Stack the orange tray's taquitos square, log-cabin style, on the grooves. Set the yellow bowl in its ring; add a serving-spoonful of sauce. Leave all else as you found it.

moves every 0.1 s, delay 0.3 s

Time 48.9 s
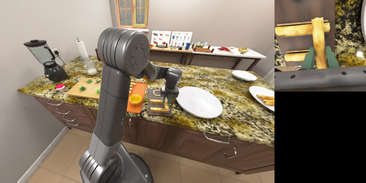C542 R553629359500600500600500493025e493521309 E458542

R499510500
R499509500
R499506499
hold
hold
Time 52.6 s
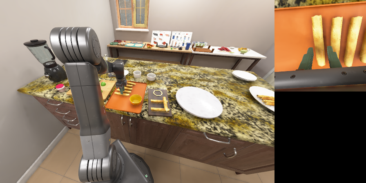C542 R469634394500600500518500598032e459521319 E458542

hold
hold
R501499498
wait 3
R497504499
R496509499499499500500
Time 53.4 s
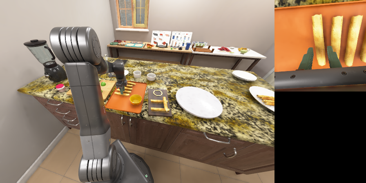C542 R470634394500600500518499598032e459521319 E458542

R497514499
R499515499
R499510498
hold
R500499499
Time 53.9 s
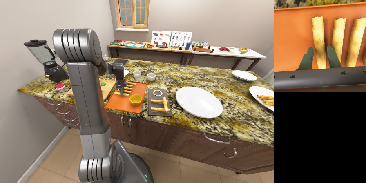C542 R469640394500600499517501598032e459523322 E458542

hold
R500499499501500500492
hold
hold
hold
hold
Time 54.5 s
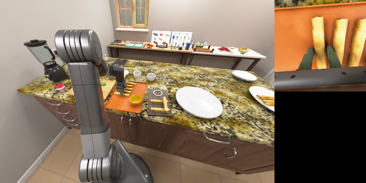C542 R468641394500600500517500598028e459523323 E458542

hold
R500489499
R500477499
R502463498500501500500
R507455495500505500500
R522461487500514500500
R537475479500523500500
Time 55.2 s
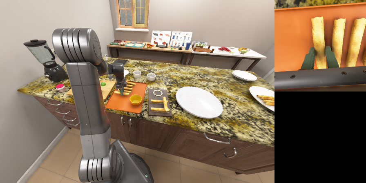C542 R469634394500600500518500598025e459520318 E458542

R545490475500529500500
R548498474500532500500
R549502474500532500500
R549502474500532500500
R548503473499532500500
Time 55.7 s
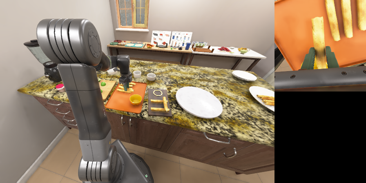C542 R485621386500600500551500586025e466516307 E458542

R549503473499532499500
R549503473500532499500
R548503474500532499500
R547504474500531500500
R545506476500529500500
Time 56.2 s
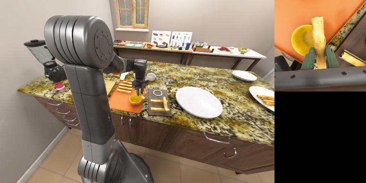C542 R511622372500600500591500542025e474515303 E458542

R532511483500521499500
R517515491499511499500
R505511497499504499500
hold
hold
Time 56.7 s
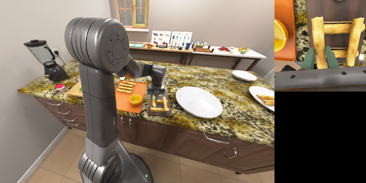C542 R532627361499600501600501495025e482516304 E458542

hold
R499499499
hold
R499501499
R499506500
R499509500
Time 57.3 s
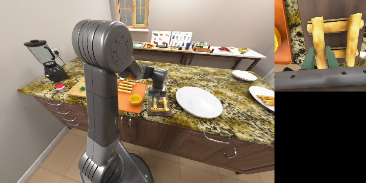C542 R533629361500600500600500493025e483517304 E458542

R499510500
R499508499
hold
hold
hold
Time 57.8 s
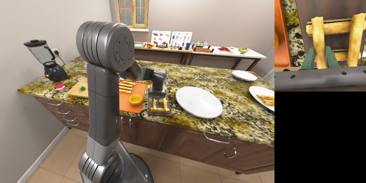C542 R533633361500600500600500493025e484518307 E458542

hold
R499500499500500500507
hold
hold
hold
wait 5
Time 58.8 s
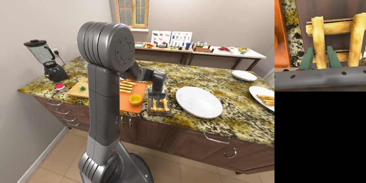C542 R533633361500600500600500493032e484518307 E458542

hold
R499500500
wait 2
R499499500
hold
R499498500
R499491499
R497482501501499500500
R487478508501492500500
R475480517500484500500
R465488525500477500500
R460496529500473500500
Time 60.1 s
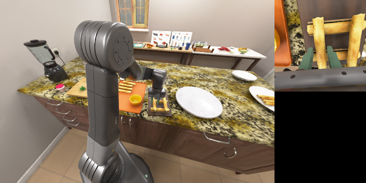C542 R532628362500600500600500495032e481516304 E458542

R457500530500471500500
R456500531500471500500
R456500531500471500500
R457500530500471501500
R457500530501471501500
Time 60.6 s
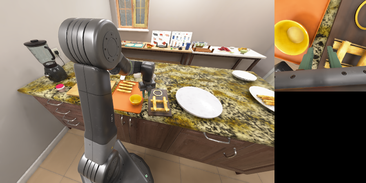C542 R513624376500600500592500540032e474516308 E458542

R457500530501472500500
R457500530500472500500
R458502529500472500500
R461510528501473501500
R466517524501477501500
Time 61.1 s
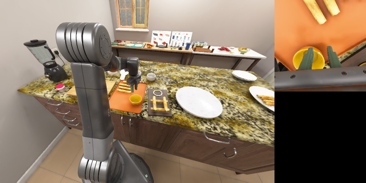C542 R490625392500600500559500581032e466520316 E458542

R479521514500486500500
R491519505500494500500
R498511500
R500503499
hold
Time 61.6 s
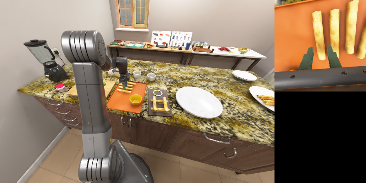C543 R474632403500600499524500597032e461525326 E458542

hold
hold
hold
R500499498
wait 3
R496504499
R493510499
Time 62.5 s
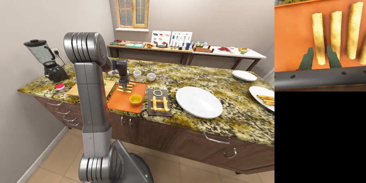C542 R474634404500600500524500597032e461525327 E458542

R494514499
R498515500501500500500
R500510499
hold
hold
hold
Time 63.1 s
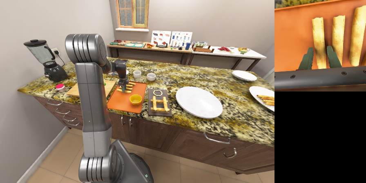C542 R472640404500600500524500597032e460527330 E458542

R500499499500500500493
hold
hold
hold
hold
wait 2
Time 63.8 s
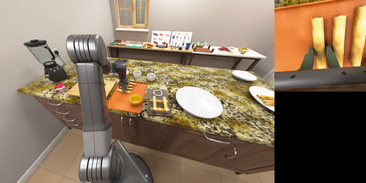C542 R472641404500600500524500597025e460527330 E458542

hold
R500490499
R500479498
R501464498
R505455496500499500500
R517456491
R530466485500498500500
R540481481500497500500
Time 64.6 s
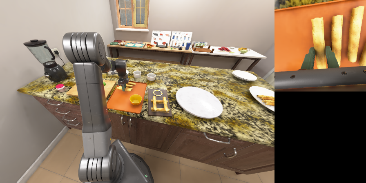C542 R472630404500600500524500597025e461523323 E458542

R546493478500497500500
R548500477500497500500
R548502477500497500500
R548502477500497499500
R548502477500497499500
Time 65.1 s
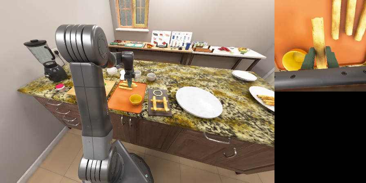C542 R491618395499600500519500598025e468519315 E458542

R548502477500497499500
R548502477500497500500
R548502477500497500500
R548502477500497499500
R547502478500497499500
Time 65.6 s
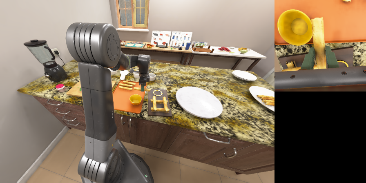C542 R517620384500600501514500599025e478518312 E458542

R544503479499497499500
R533505484
R521507490500498500500
R509505495
hold
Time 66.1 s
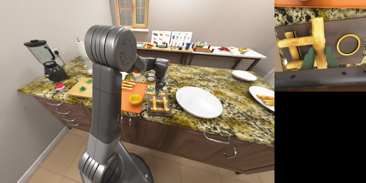C542 R541622373500600500508500600025e488520311 E458542

hold
hold
hold
hold
R499499500
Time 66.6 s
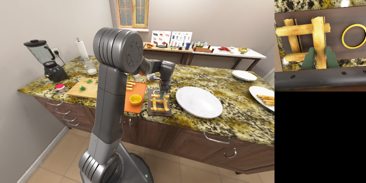C542 R545624371500600500507500600025e489521312 E458542

R499499501
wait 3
R499504499
R499508499
R499510499
R498509499
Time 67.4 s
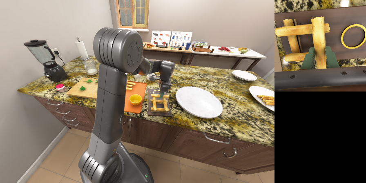C542 R545624372500600500507500600025e489521312 E458542

R498506499
hold
hold
R500500499500500499507
hold
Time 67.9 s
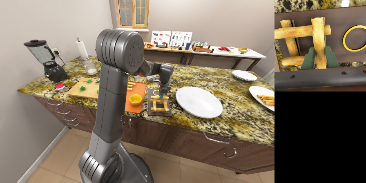C542 R545628371500600500507500600025e490522313 E458542

hold
hold
R499499500
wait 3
R499489499
R496480501500501500500
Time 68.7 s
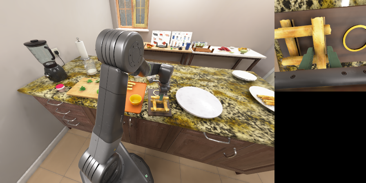C542 R545628371500600500507500600032e490522313 E458542

R482481510500502500500
R465489520500503500500
R455496527500503500500
R452500529500503500500
R451502529500504500500
R451503529500504501500
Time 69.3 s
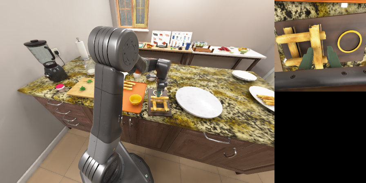C542 R535621377500600500510500600032e483520313 E458542

R452503529500504501500
R452502529500504500500
R451502529501503500500
R451502529501503501500
R452503529500504501500
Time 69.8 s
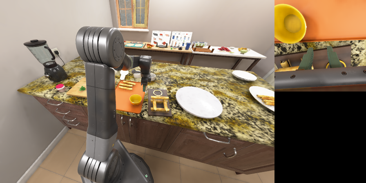C542 R510623393500600499517500599032e474522319 E458542

R453504528500504500500
R455511527501503500500
R459518523501503500500
R474522515
R489521506
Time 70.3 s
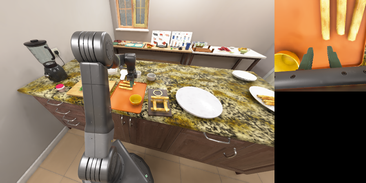C542 R485625408501600500523500597032e464526328 E458542

R499513500
hold
R500499498
hold
hold
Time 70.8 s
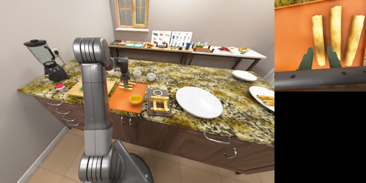C543 R475635414501600500525500597032e461530334 E458542

hold
R501499498
hold
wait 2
R498503499
R496509499
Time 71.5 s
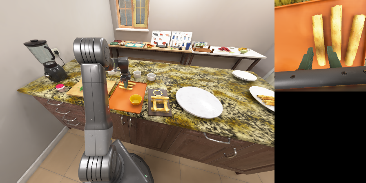C542 R475634414500600500525500597032e461530334 E458542

R497514499
R499515499
R500510498
R500503499500499501500
hold
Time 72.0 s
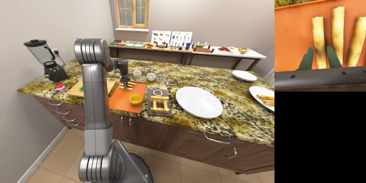C542 R475640414500600500525500597032e461532336 E458542

R500499499500500500500
hold
hold
R500499498500500500492
hold
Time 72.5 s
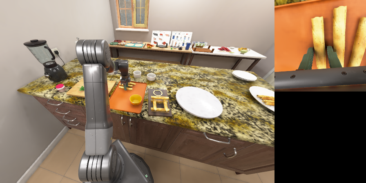C542 R475641414500600500525500597032e461532337 E458542

hold
hold
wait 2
R500489499
R500478499
R501463498
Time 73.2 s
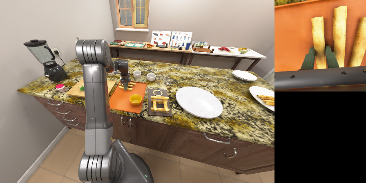C542 R475641414500600500525500597025e461532337 E458542

R504454495
R514455485500499500500
R525466476500498500500
R534481468500498500500
R538493464500497500500
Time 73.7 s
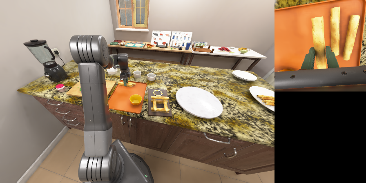C543 R477623411500600500524500597025e462526328 E458542

R540500462500497500500
R540502462500497500500
R539502462500497500500
R539502463500497499500
R540501463500497499500
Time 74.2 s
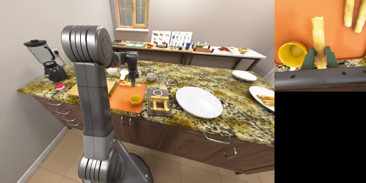C542 R497619394499600500519500598025e470519315 E458542

R540501463500497500500
R539501463500497500500
R539502462499497499500
R539502462499497499500
R539502463500497500500
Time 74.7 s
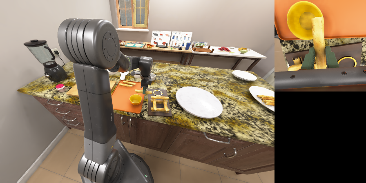C542 R518620375499600501514499599025e476516305 E458542

R539502464500497500500
R536503466500498499500
R527505474500498499500
R517506483
R508504492
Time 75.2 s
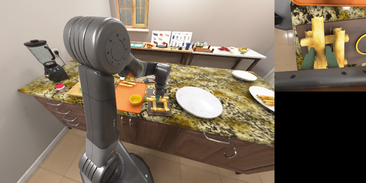C542 R539622356499600501509499600025e483515300 E458542

hold
hold
hold
R499500500
hold
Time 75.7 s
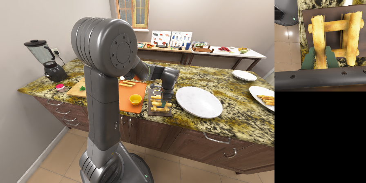C542 R544623351500600501507499600025e485515299 E458542

R498501501
hold
hold
hold
R499503499
R499508499
